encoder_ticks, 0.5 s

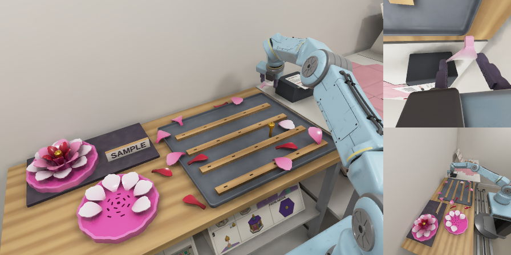R joints 32 72 26 35 -58 72 -140, 751 -350 67, 20 -26 -94, 94 33 11, 51. Torso joints 530. Base. Camera -27 386 615, 74 -32 -59, -45 -89 -8
2407,2871,2347,2446,1387,2863,458,51,530,0,0,2048

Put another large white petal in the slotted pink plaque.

2403,2856,2342,2455,1391,2885,475,43,530,0,0,2048
